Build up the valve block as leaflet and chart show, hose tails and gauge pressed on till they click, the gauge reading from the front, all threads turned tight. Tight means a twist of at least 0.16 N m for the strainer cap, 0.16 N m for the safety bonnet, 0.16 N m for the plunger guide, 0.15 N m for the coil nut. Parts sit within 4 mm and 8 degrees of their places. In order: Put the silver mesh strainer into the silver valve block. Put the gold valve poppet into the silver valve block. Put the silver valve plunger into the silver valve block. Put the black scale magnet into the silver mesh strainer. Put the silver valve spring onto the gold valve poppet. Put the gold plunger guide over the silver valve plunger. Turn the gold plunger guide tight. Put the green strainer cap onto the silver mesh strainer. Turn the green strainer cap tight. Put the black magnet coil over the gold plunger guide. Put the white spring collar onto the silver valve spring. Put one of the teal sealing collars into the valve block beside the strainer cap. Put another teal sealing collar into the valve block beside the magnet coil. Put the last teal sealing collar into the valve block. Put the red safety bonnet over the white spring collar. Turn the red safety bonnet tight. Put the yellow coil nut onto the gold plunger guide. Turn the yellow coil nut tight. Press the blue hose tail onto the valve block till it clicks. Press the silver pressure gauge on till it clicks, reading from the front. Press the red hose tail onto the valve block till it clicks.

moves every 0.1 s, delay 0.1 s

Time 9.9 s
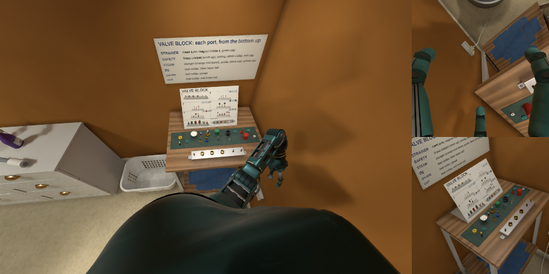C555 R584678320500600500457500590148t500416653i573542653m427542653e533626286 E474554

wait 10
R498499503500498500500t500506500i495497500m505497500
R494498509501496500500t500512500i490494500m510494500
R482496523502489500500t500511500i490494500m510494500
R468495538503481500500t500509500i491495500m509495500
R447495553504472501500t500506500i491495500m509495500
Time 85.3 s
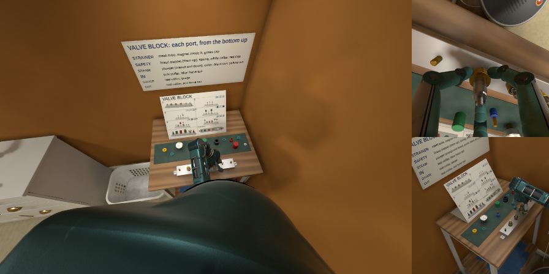C557 R508697327500600500400500507028t500477651i519511651m481511651e501645263 E520557

R500498500500502500500t500514494i482489490m518489490
Rt500511496i486491493m514491493
Rt500508497i489493495m511493495
R500499500500499500500t500503499i496498499m504498499
R500499500500498500500t500500499i500500499m500500499
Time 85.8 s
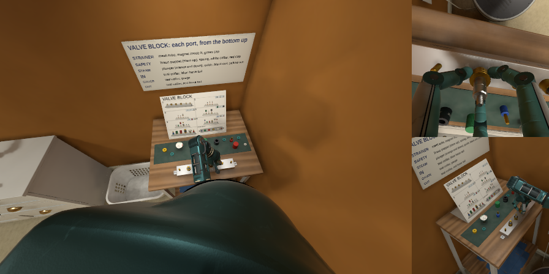C557 R508697328500600500402500518029t500477652i519511652m480511651e501645266 E520557

R500499500500497500500t500499500i501500500m499500500
R500499500500494500500t500499499i501501499m499501499
R500500500500477500500t500498500m498501500
R500501500500459500500t500497500i502501500m498501500
R500500499500449500500t500498500i501501500m498501500
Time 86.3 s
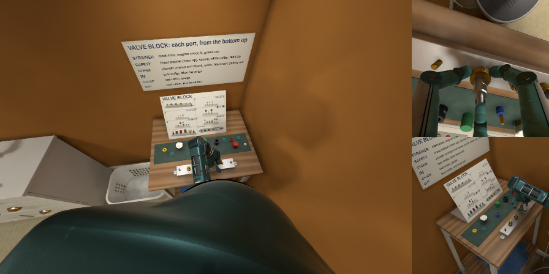C557 R508697328500600500401500510034t500474652i522513652m479512652e501645263 E520557

R500500499500447500500t500499500
R500500499500446500500i502501500m498501500
R500500499500446501500t500501501i499499501m501500501
R500500500501446501500t500503501i497498501m502499501
R500500500501450501500t500503501m503498501
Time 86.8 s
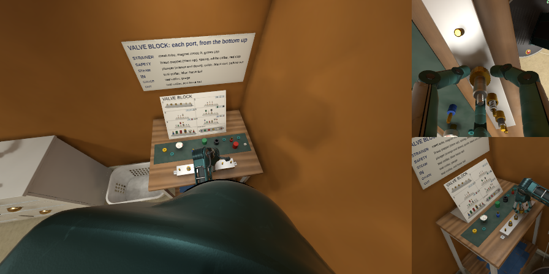C557 R508697328500600499438499421038t500472652i524514652m476514652e504647249 E520557

R501500500501469500500t500505500i496498500m504498500
R501500500501493500500t500504498i493496497m506497497
R500500500500521500500t500511495i485491492m513492493
R500500500500542500500t500512494i483490490m515491491
R499500500500552500500i484491492m514492493
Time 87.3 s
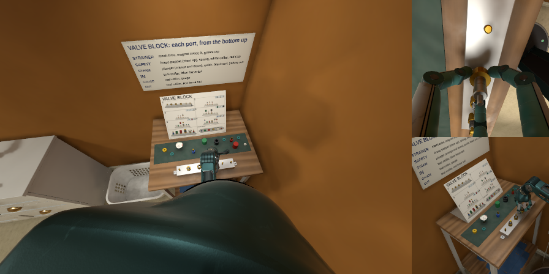C557 R508697327500600500469500405030t500476652i520511652m480511651e504648245 E520557

R500499500500554499500t500513494i482490490m516491492
R500499500500555499500t500515493i480488489m518490490
R500499500500555499500t500512495i484491492m515491493
R500498500499554500500t500504499i495497498m505497498
R500498500499551500500t500499500i501500500m499500500
